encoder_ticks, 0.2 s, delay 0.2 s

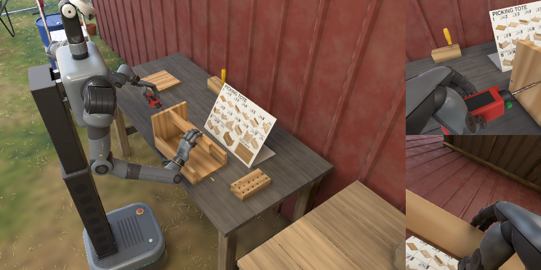R joints -18 -1 4 81 149 -66 -145, 467 -119 970, 90 42 -10, 10 3 99, 57, tips 17 10 124, 27 83 125, 6 84 124, -16 84 121. L joints -37 66 -14 126 25 -22 65, 381 305 960, 6 -45 -89, -98 -18 3, 35, tips 18 -21 123, 26 -72 125, 6 -72 125, -15 -71 121. Torso joints 835. Base. Camera 7 -1252 2048, 31 69 -66, 91 -42 -1
1845,2039,2098,2965,3748,1291,394,57,17,10,124,27,83,125,6,84,124,-16,84,121,1622,2803,1894,3485,2338,1796,2784,35,18,-21,123,26,-72,125,6,-72,125,-15,-71,121,835,0,0,2048

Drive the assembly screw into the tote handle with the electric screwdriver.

1835,2039,2091,2979,3745,1308,399,43,25,67,101,24,50,117,6,64,120,-17,75,121,1616,2787,1897,3486,2320,1801,2780,20,24,-72,98,23,-39,111,6,-53,117,-15,-63,119,835,0,0,2048
